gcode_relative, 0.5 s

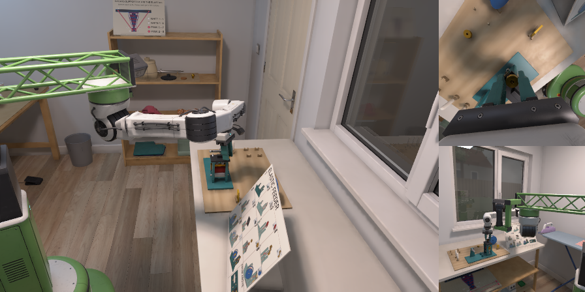R 789 -98 963, 9 -15 -98, -85 -53 0, 29. Base. Camera 109 -1098 1659, 47 74 -47, 85 -52 3

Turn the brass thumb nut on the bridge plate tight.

G91 G1 X-0.4 Y0.7 Z-2.1 A7.6 B4.3 C0.2 S28.9
